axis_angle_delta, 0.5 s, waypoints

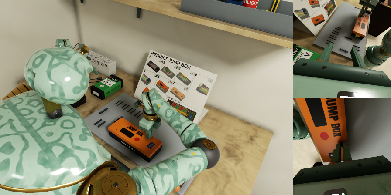R 451 -23 81, 1 0 -100, 98 20 1, 8. L 454 401 201, 25 -77 -58, -95 -30 0, 54. Base. Camera -56 -440 804, 59 52 -61, 69 -72 5

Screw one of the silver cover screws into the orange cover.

right position: 0.0 0.0 0.0; rotation: 0.00 0.00 -1.00 59.4; gripper: 0.0
left position: 0.0 0.0 0.0
base: 0.0 0.0 0.0
